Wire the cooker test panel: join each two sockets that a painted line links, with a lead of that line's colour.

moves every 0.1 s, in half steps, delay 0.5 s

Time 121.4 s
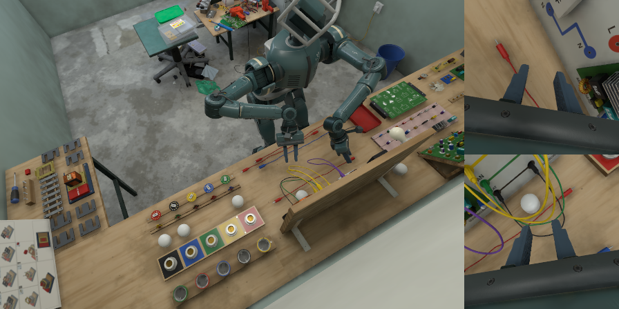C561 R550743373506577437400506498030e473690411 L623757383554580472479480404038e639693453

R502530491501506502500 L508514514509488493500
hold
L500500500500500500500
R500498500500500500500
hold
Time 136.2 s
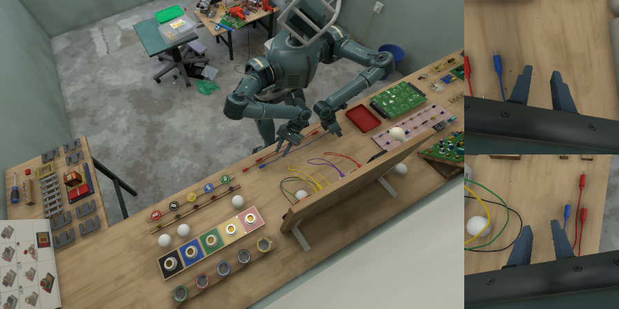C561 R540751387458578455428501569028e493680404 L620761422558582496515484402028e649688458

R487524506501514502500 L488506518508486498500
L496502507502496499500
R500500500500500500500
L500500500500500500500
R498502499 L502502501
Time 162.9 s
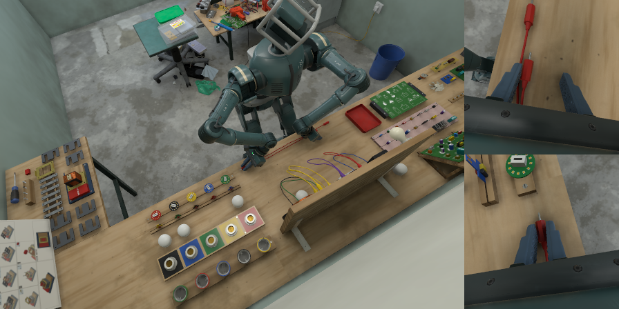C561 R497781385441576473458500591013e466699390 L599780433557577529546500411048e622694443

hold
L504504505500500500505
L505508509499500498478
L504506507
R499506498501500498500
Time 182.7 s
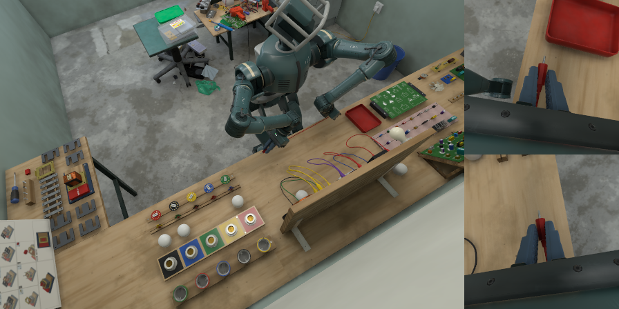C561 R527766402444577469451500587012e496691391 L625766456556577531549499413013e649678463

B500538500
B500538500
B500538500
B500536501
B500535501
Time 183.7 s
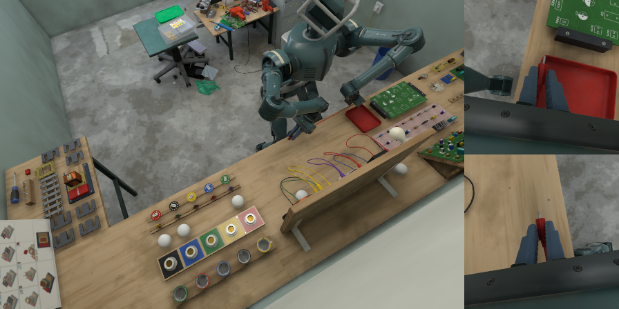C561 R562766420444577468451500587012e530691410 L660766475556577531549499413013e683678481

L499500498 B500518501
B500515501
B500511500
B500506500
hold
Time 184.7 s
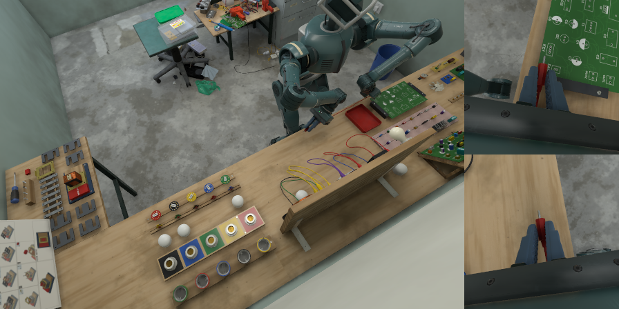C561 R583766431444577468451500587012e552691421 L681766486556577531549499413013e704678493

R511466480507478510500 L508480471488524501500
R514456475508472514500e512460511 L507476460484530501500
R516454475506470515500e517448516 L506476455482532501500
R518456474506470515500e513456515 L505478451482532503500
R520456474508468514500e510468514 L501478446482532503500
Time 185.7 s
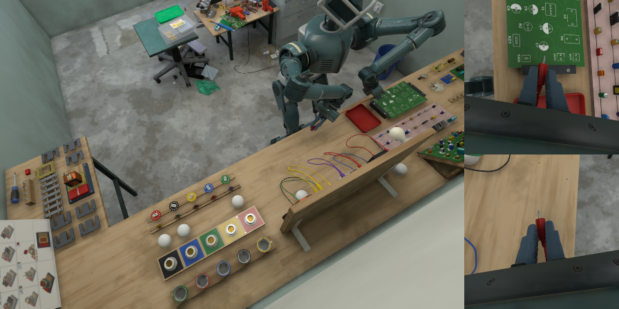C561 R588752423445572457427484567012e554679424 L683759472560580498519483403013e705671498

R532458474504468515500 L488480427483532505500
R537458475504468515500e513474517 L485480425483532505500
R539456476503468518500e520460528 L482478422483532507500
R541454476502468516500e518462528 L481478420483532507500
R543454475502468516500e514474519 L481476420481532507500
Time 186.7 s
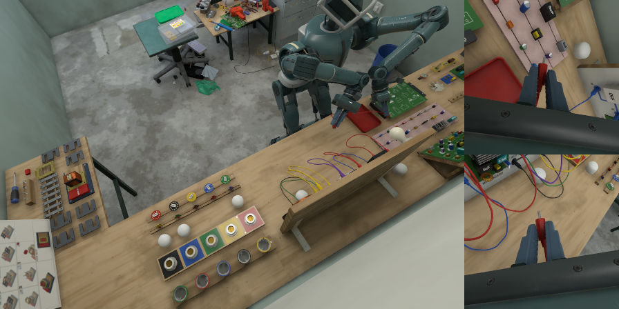C561 R606728410458562433412455515012e562662434 L677748433535574442467452419013e710671503

R550460479501470518500 L481476435486532508500
R549462484501470518500 L483476438483532507500
R548466486501470518500 L482478443483532507500
R544470487503472518500 L483480453485530506500
R539474491502476516500 L487482462487526504500
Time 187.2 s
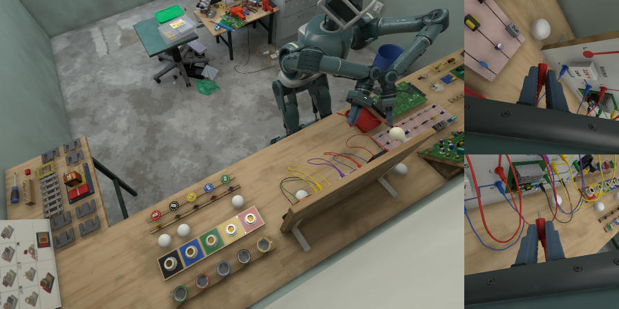C561 R618718405469557424418443491012e565659437 L672742415514566426450441437013e713674503

R524486495500486508500 L494490479492516502500
hold
hold
R498500501500500500500
R500500500
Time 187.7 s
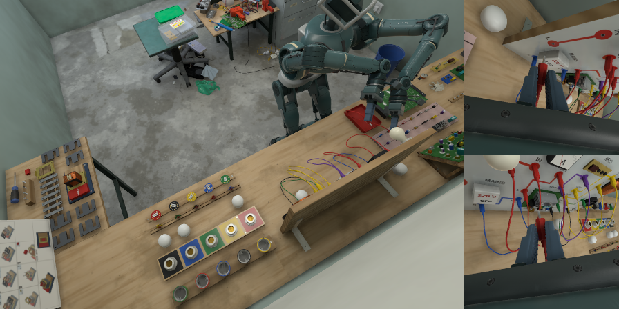C561 R631709401480555419434431469012e569657439 L668736400487556418439430462013e715679502

hold
L498500501
L498500499
hold
hold
hold
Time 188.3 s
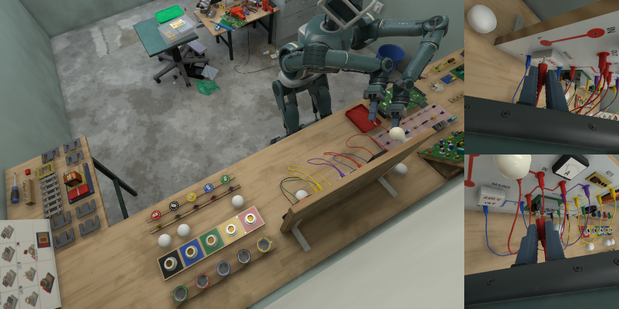C561 R633708400483554418437429467012e570656440 L667735398483554417437429467013e716680502

L489516482
L479532464
L474540453
L477536455e468526459
L487526460
L498516465
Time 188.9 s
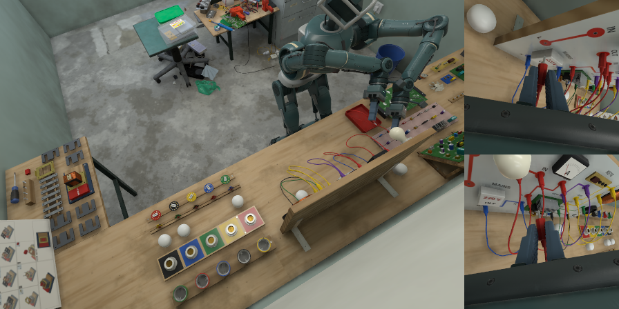C561 R633708400483554418437429467012e570656440 L667735398483554417438429467013e715680502

L507508473
L509502479
L508500483
L508500483
L510500483
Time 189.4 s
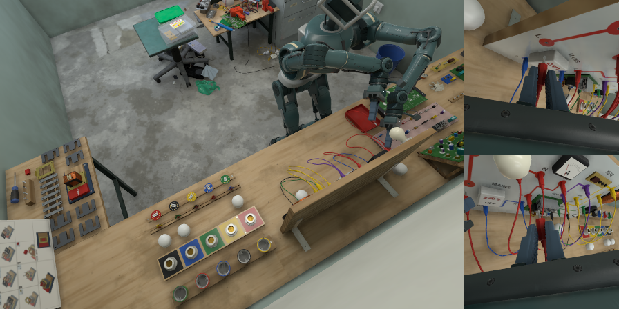C561 R633708400483554418437429467012e570656440 L662744386483554417438429467013e707688490

L511500480
L512500476
L513500473498500499500
L512500476498500499500
hold
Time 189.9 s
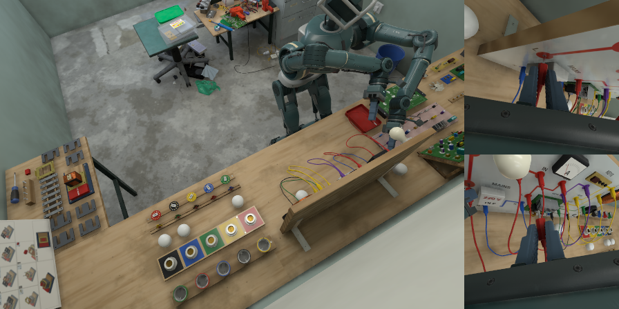C561 R633708400483554418437429467012e570656440 L663745381483554417438429467013e704688488

hold
hold
L504500491
L501498498498498499512
L500498500
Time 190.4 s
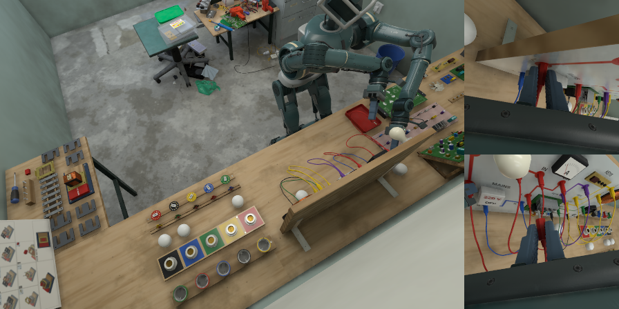C561 R633707401483554418437429467012e570656440 L665745378482554418437429467013e701686487

hold
hold
L501498504
L504488520
R502500501 L507476540
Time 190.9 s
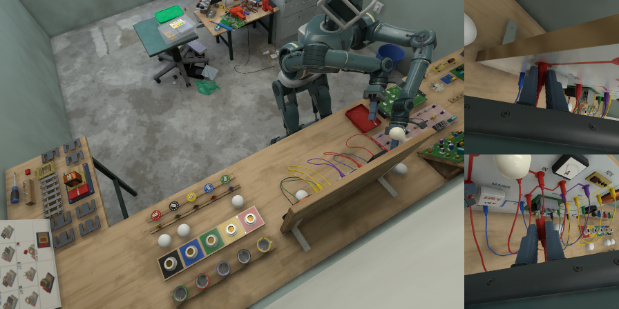C561 R633708400483554418437429467012e570656440 L665745378483554418437430467018e702686487

R514504506502500501500 L511478555
R530508512506500500500 L514490563499502502500
R555514520508498500500 L517510568
R576518524508498500500 L519522574497502503500
R587520515505500496500 L519524576497500503500
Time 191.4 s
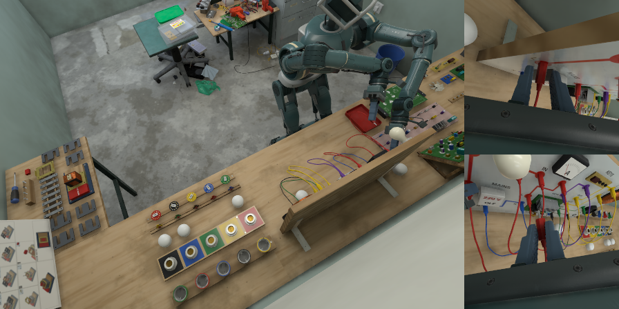C561 R633708400483554418437429467012e570656440 L665744380483554417437430467025e704686488

R592520501501500496500 L522524579497498503500
R588520488495500497500 L524520576500498500500
R583518477492500500500 L523518574e535508557
R570516476490500503500 L519514561503500497500e523498545
R554514478493500504500 L514512548505500496500
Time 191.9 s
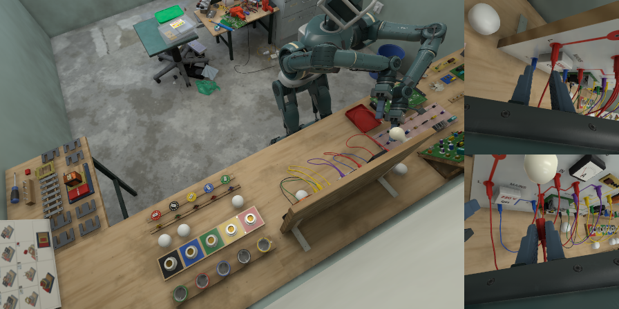C561 R644710404483558421438431463012e580658440 L669743397481552417438428469025e719689501

R530508487 L508508527
R509502495498498501500 L502504508
hold
hold
hold
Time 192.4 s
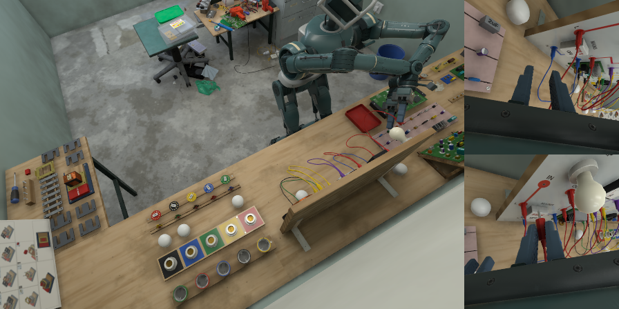C561 R668716401482555419437430466012e605670445 L675748418482552417438428468025e731695518

hold
R498498499
L502498499
hold
hold
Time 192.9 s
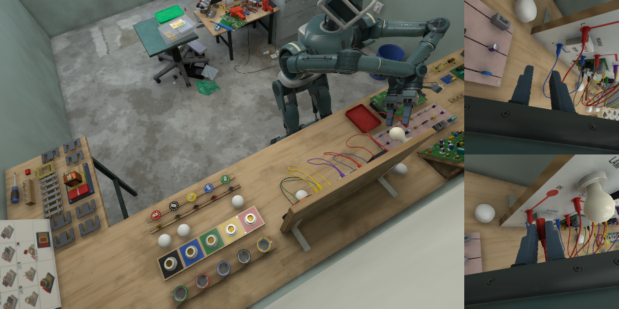C561 R670717400483554418438429467012e606670446 L676749421483553417438429467025e732695519

hold
hold
hold
hold
R486510479
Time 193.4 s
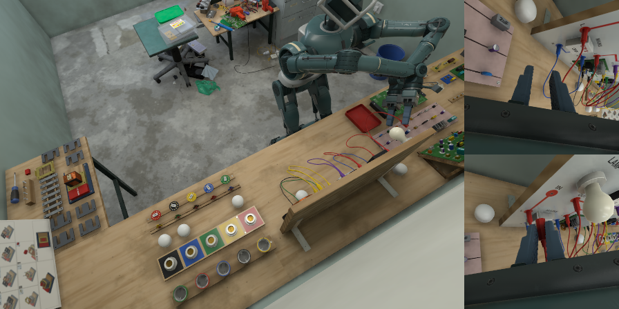C561 R670716400483554418438429467012e606670446 L676749420483553417438429467025e732694519

R470518459
R462522448502500499500
R465518452
R479514456
R492510463501500502500
R502504470
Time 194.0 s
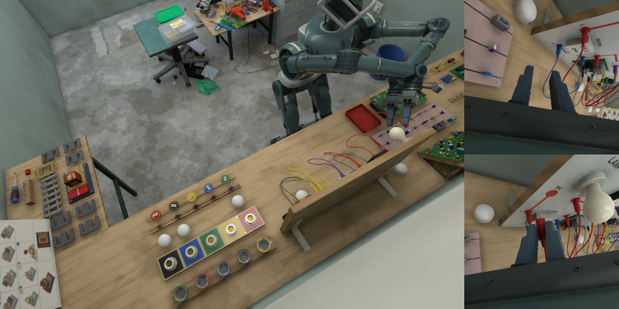C561 R668718397482554418438429467012e603671443 L676749421483553417438429467025e732694519

R506502477
R507502481
R508500483
R510498483
R512500478
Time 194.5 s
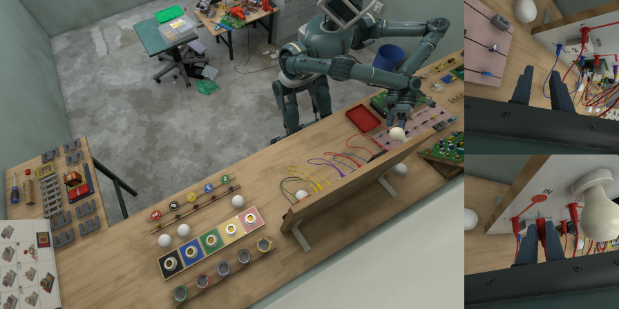C561 R662722385482555418438429466012e599673438 L676749420483553417438429467025e732694519

R518500468
R520500459
R519502457
hold
hold
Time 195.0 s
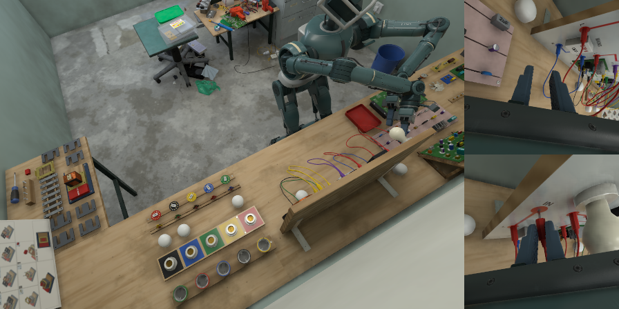C561 R663722382481555419438429466012e601675438 L676749421483553417437429467025e732694519

hold
hold
hold
hold
hold
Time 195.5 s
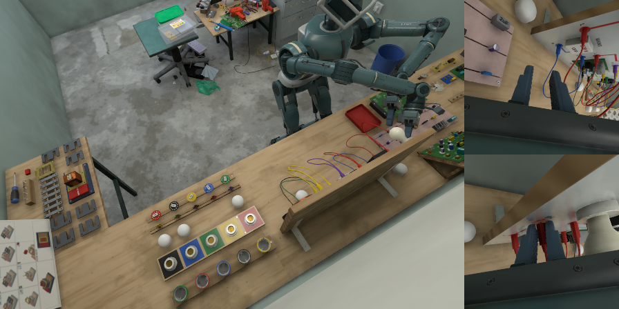C561 R665721378481555419438429466013e604678439 L676749421483553417437429467025e732694519

hold
hold
hold
R506506486
R508506483
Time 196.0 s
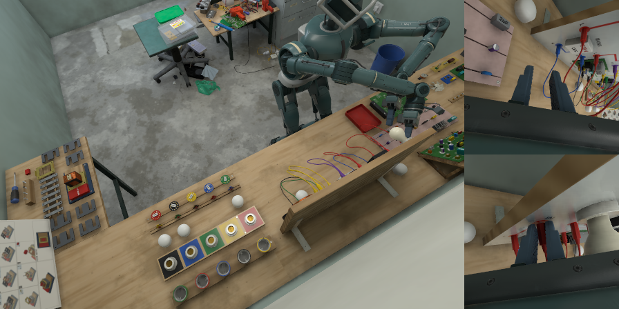C561 R665721378481555418438429467013e604678439 L676749421483553417437429467025e732694519

R508506483
hold
hold
R502506493
R499506498499496498512
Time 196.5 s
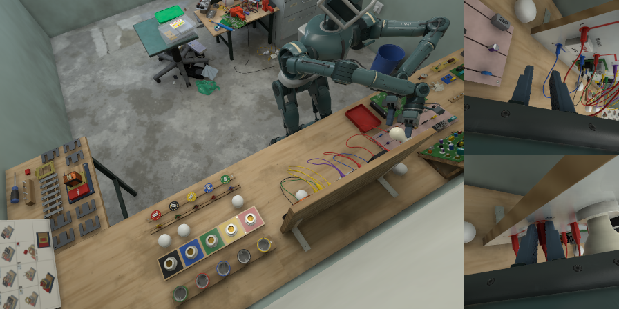C561 R666721378481555418438429467013e604678439 L676749421483553417437429467025e732694519

R498504501
hold
hold
R501498504
R505486524
R507474546500500500535 L501498502499500498535
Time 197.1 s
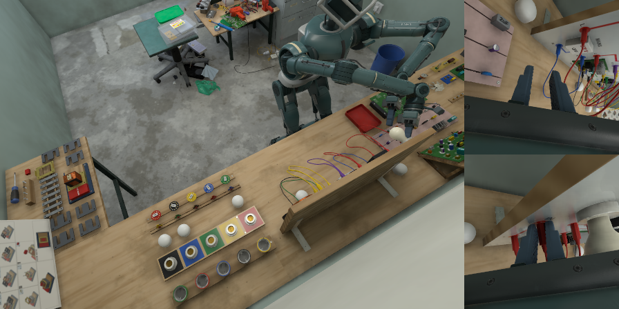C561 R666721378482555418438429466015e603677439 L676749420483553417438429467025e732694519

R502470564501500498500 L503492512501500496500
R488476574505500495500 L508482523505500495500
R469482580507502490500 L513468538507500490500
R450492581509502487500 L518454549508500485500
R433498577510502483500e426454494 L522446556510500485500
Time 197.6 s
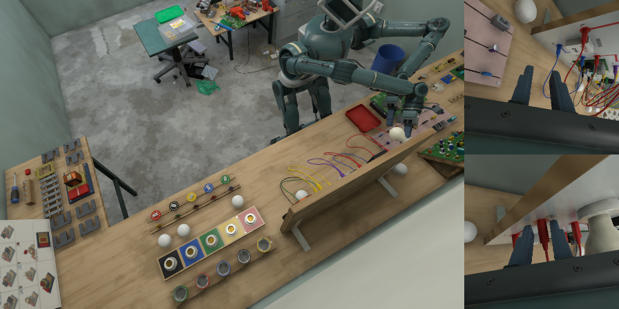C561 R666720381483555418438429466025e602675440 L676749420483553417437429467025e732694519

R420500570511504480500e412460492 L526444555510500483500
R414500562512506478500e403470488 L525440553512500482500e492454560
R411500554514504477500e399480489 L525440551513500480500
R411500554513502480500 L523440552515500479500
R410498555511502480500 L523440552514500477500
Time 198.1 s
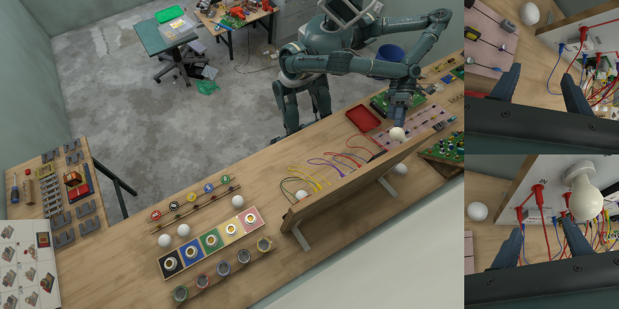C561 R660715399486559421434435463060e594666441 L679742428487558419432436464060e732685526

R413498554509500481500 L520444555512500478500e499492548
R419496552508498483500 L518450555511500480500e504506545
R432496544506498486500 L517460551508500485500e501504541
R445498534505500488500 L512470542505502488500e500502537
R470500519502500493500 L507484523
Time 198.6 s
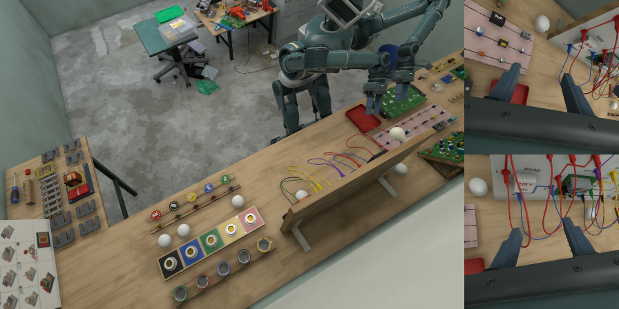C561 R635715417498570428421455459060e562658438 L686724444499569427422454458060e728670545

R490500507
hold
hold
hold
hold
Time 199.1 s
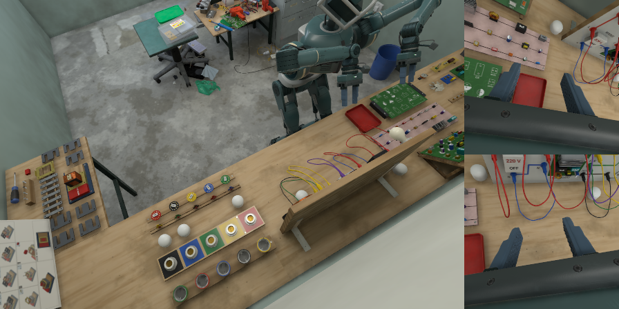C561 R617714428509573432416469455060e542660440 L689713457509573432416469456060e729672555

hold
hold
hold
hold
hold
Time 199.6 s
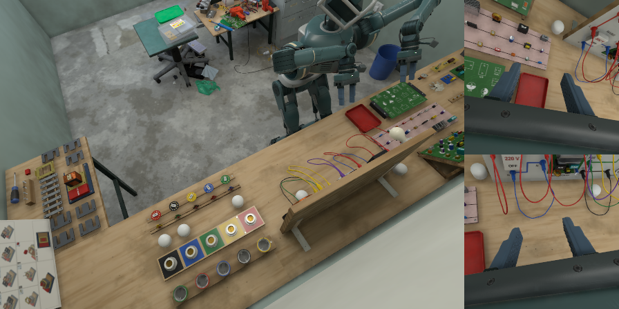C561 R616713429509573432416469455060e541660440 L690713458509573432416469456060e729671555

hold
hold
hold
hold
hold
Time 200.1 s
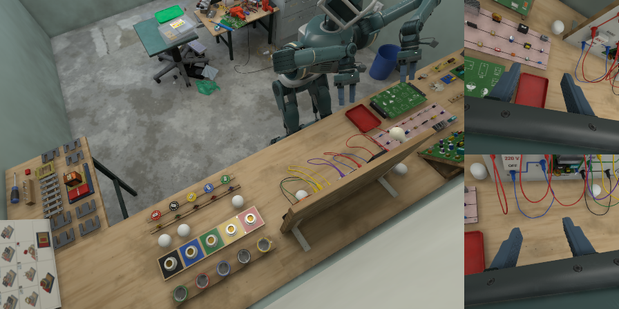C561 R616713429509573432416469455060e542660440 L690713458509573432416469456060e729671555

done
